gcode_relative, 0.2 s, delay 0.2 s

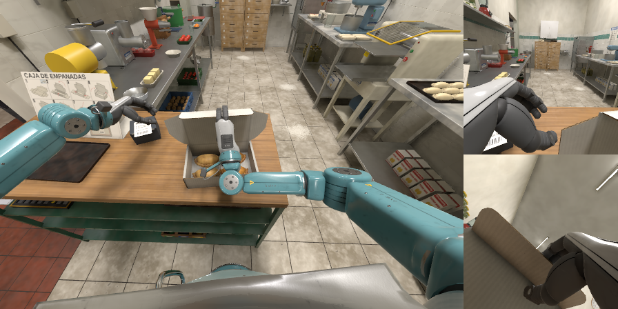R 553 -12 238, 98 0 -19, 19 1 98, 35, tips 15 22 125, 21 73 125, 4 71 125. L 601 230 230, 26 -68 -68, -96 -19 -18, 34, tips 15 -22 124, 21 -71 125, 4 -71 125. Base. Camera 121 -7 558, 65 -6 -76, -9 -100 0

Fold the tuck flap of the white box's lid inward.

T1 G91 G1 X-2.7 Y-17.7 Z2.6 A3.8 B7.9 C2.2 S33.9
T1 M100 (middle) -1.0 0.0 1.3
T2 G91 G1 X0.0 Y0.0 Z0.0 A0.0 B0.0 C0.0 S34.0
